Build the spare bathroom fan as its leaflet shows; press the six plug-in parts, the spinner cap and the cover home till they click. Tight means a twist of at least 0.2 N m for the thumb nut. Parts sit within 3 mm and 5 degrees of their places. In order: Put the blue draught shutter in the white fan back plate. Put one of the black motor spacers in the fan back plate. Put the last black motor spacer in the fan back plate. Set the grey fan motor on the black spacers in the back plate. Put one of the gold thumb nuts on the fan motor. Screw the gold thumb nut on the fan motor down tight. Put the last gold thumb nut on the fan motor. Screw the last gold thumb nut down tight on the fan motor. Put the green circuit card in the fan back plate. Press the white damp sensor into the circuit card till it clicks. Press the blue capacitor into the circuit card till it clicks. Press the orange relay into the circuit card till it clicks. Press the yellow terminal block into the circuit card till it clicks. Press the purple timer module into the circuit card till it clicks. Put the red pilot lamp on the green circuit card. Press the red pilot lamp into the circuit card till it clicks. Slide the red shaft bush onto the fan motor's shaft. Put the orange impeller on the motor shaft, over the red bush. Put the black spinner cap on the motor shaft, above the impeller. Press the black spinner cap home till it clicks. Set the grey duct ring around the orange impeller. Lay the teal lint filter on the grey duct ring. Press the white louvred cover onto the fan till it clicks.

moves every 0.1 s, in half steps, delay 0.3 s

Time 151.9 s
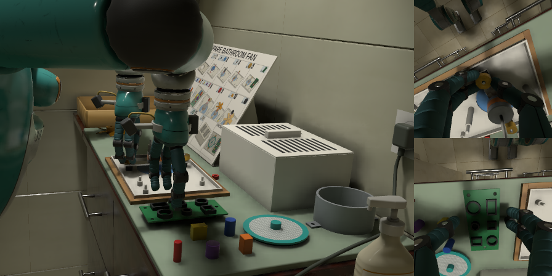C514 R491570449501600500463501593074t500454645i512545647m488545647e491499375 L464573507501600500516500599015t500519646i512487647m488488647e444520580

L500498500500602500500t500489496
L500498500500608500500i500509497
L500500500500608500500m500508497
L501498498501608498500t500488496i500510497e503480499
L501498498501608498500t500487495i500511496m500509496
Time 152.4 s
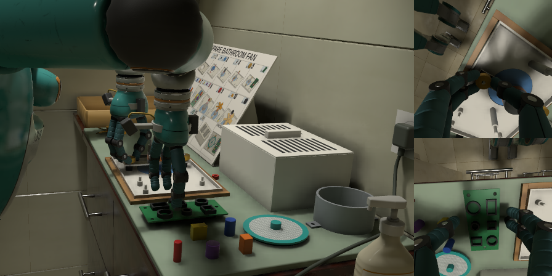C514 R491570449501600500463501593074t500454645i512545647m488545647e491499375 L464573507501600499579500561014t500519645i512487647m488488646e444518580

L501498498500610500500
L500500500502610501500
L500498500501610498500
L501498498500608500500
L501498498500608500500
